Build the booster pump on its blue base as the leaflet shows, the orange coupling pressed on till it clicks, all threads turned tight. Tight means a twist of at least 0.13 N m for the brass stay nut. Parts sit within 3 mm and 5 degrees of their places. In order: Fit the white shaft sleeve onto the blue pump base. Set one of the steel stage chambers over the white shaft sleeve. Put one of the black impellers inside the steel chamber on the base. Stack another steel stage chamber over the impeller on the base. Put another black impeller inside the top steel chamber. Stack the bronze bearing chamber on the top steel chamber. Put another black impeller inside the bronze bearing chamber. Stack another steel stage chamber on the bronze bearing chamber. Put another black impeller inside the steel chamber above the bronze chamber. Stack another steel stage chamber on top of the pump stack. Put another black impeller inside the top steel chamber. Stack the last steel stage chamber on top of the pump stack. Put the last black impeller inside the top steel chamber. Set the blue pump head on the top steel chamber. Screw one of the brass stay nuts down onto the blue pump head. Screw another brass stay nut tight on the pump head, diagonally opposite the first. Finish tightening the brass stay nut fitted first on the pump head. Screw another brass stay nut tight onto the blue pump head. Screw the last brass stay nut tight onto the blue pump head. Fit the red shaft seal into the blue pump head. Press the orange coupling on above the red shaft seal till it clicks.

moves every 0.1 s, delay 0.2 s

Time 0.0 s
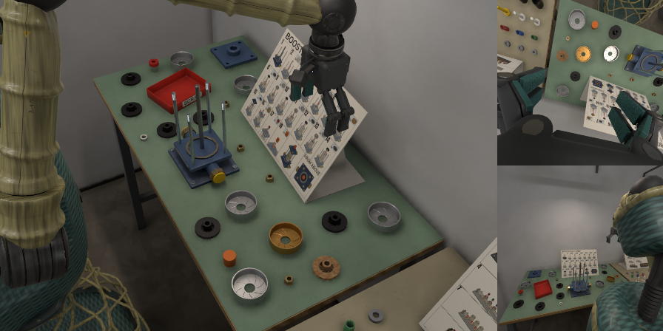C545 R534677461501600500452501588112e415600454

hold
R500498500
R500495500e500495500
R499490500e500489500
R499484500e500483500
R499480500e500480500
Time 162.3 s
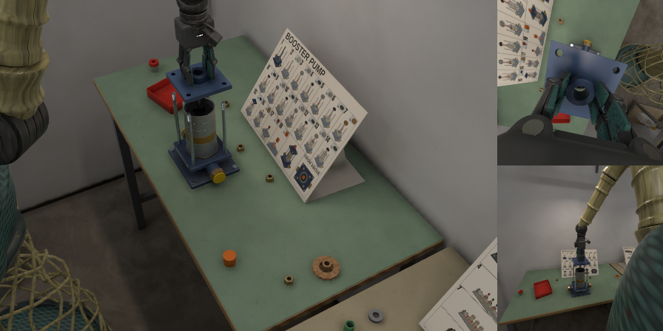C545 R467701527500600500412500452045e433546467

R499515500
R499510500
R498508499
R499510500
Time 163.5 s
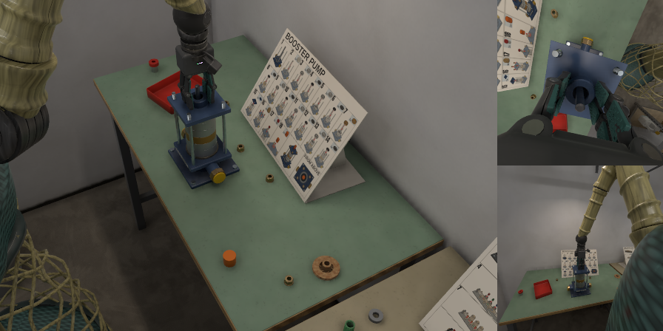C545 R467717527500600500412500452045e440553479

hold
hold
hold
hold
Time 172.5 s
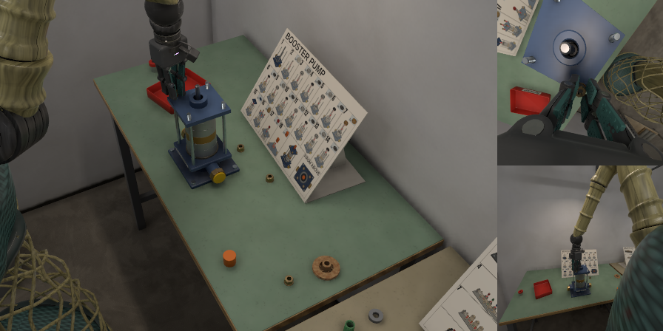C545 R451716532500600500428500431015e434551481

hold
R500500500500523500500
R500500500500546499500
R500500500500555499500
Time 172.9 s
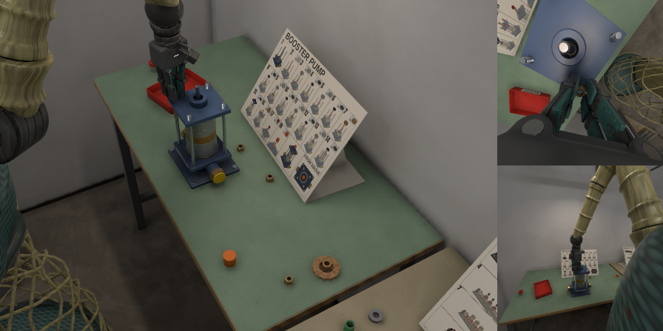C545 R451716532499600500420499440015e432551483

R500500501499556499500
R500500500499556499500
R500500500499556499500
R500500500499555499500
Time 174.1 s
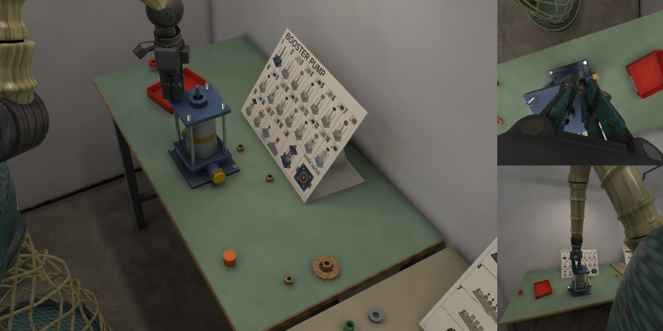C545 R451717532499600500527500596015e391557512

R501499501499555499500
R501499502499551499500e476515517
R501499502500548499500e492504505
R501499501500547499500e500499498
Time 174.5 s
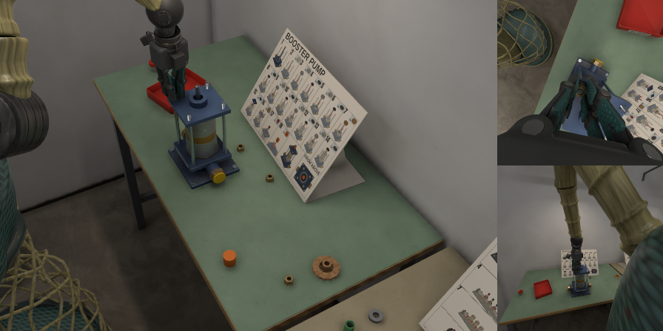C545 R451717532500600500588501548015e376565523

R501499501500546499500e502498497
R501499501500546499500e501498498
R501499502500546499500e501499499
R501499502500546499500e500500499
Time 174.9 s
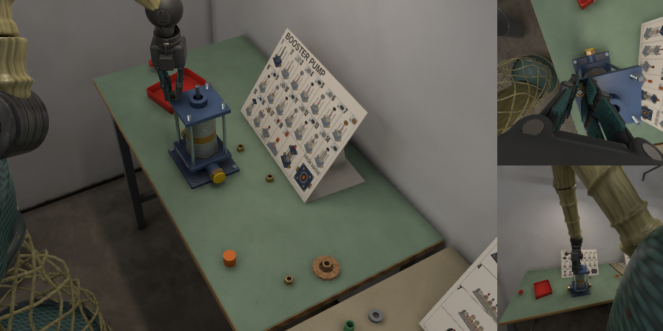C545 R451717532500600500598500480015e377565523

R501499502500546499500e500499499
R501499502500546499500e502499498
R501499501500537499500
R501499501501519500500e497502501
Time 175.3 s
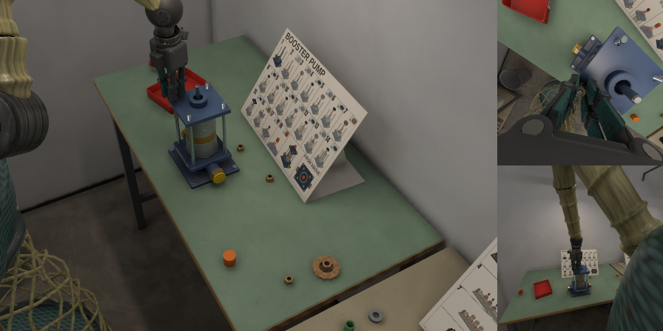C545 R451717532500600499563500423015e377565523

hold
R501499501500500499500
hold
hold
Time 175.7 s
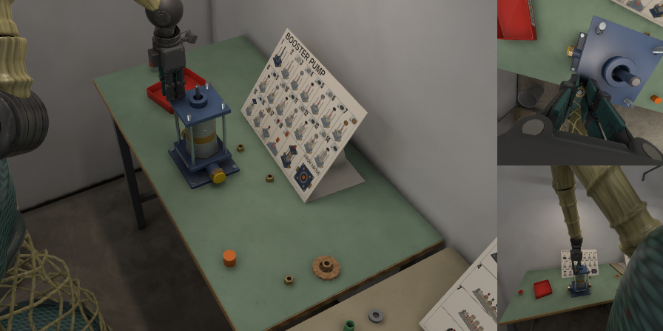C545 R451717532500600500549500413015e375566524

R501500501500475500512e520486486
R501500501500451500500
R501500501501441501500
R500500500501441501500
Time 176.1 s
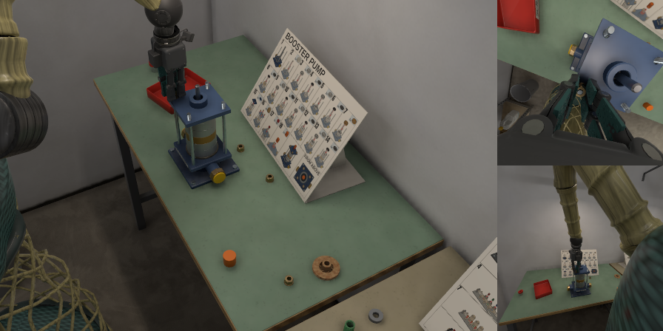C545 R451717532500600499575499434027e382561519

R499499500501441500500
R498499499500441500500
R499499499500442500500e538488472
R500500500500442500500
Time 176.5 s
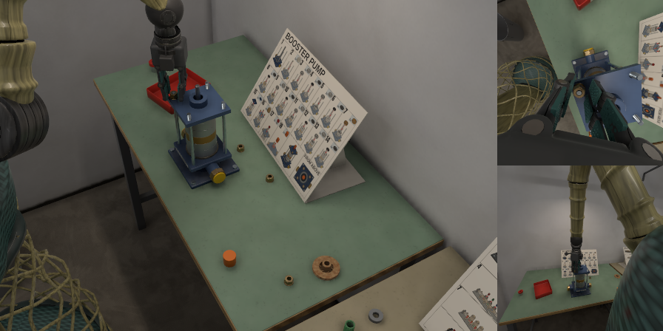C545 R451717532500600500599500516027e399553506

R500500500500442501500
R499500500500442501500
R499500500500443500500
R500499499500443500500
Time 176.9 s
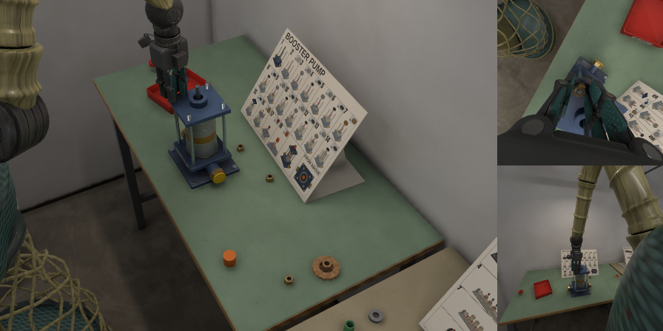C545 R451717532500600500552500586027e415550496

R500499500500442501500e534500476
R500500500500442501500
R500500499500442500500
R499500499500442500500e534505477
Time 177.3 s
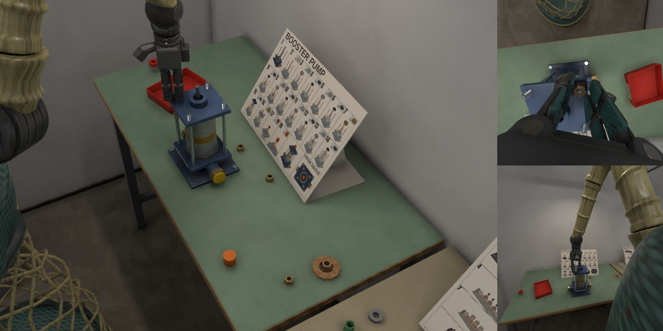C545 R451717532500600500469500595027e428550486

R499500500500443501500
R500500500500443501500
R501500500500442500500
R500500500500446500500
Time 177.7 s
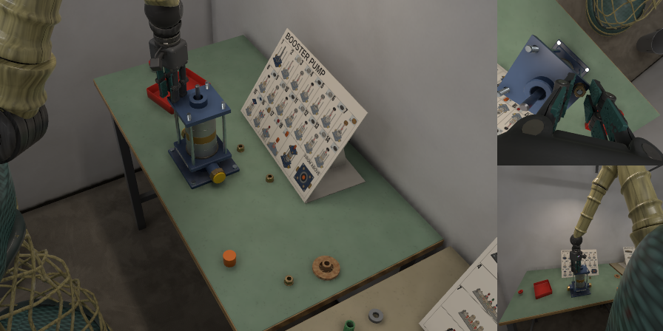C545 R451717532500600500407500538027e443553476

R499500500500466500500e526511482
hold
hold
hold
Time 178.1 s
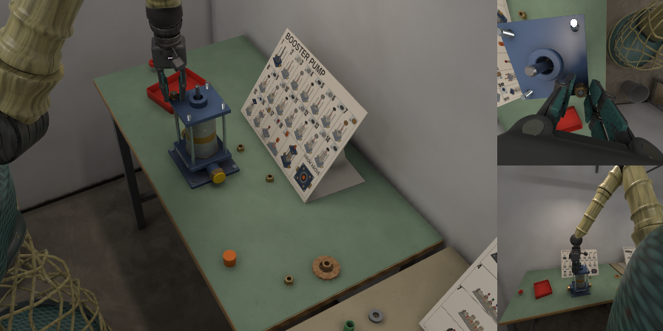C545 R451717532500600500401500487027e454557468

hold
hold
R499500500500523500487
R499500500500546500500
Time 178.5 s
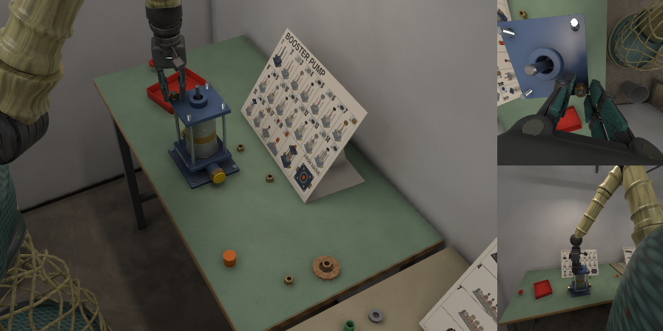C545 R451717532500600500401500487027e453557469

R498499501500556499500
R500498500500556499500
R500498500500556500500
R500498500500556500500e469494521
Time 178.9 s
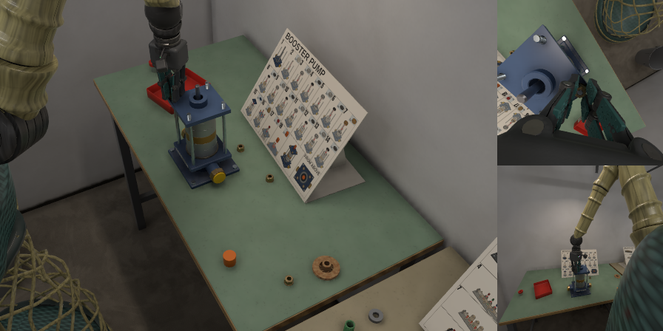C545 R451717532500600500419500558016e439552479

R500498500499557499500
R500498500499556499500
R500498500499556499500e468498520
R500498500500556499500
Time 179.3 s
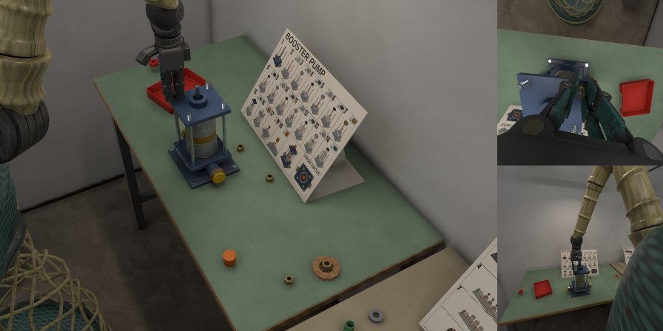C545 R451717532499600500489500599016e426550488

R500498500500556499500
R500498501499556499500
R500498501499556499500
R500498501499556499500e465506523
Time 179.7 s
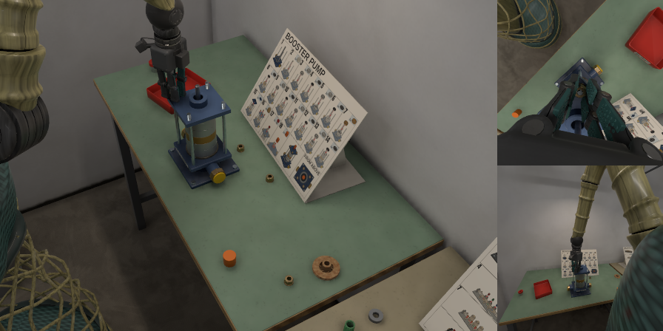C545 R451717532499600500574500568016e413551497

R500498501499556499500
R500498501500555499500
R500498501500555499500
R500498501499556499500
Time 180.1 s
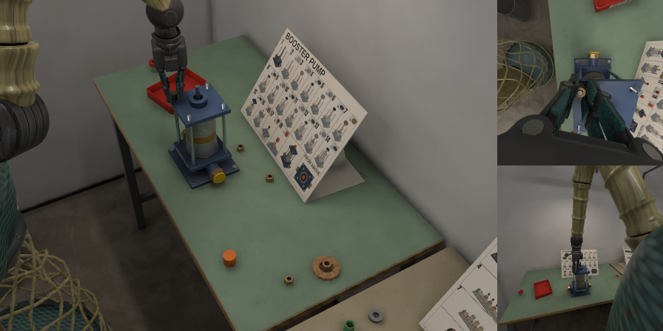C545 R451717532499600500600501501016e399554507

R501498501499556499500e455520531
R501498501499552499500
R501498501500533499500
R501498501500512499500
